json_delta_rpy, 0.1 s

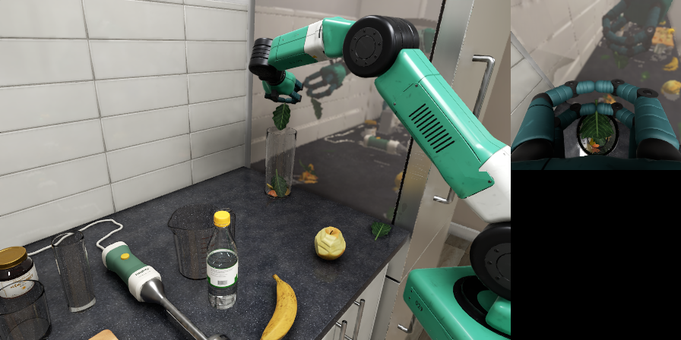R 281 -680 329, -41 -76 -50, -88 48 0, 0, tips 18 -8 130, 18 6 130, -18 8 130, -18 -7 130. Camera 509 338 507, -12 -91 -39, -99 12 3

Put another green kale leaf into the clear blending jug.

{"arm": {"position": {"x": -0.4, "y": -0.6, "z": -14.1}}}
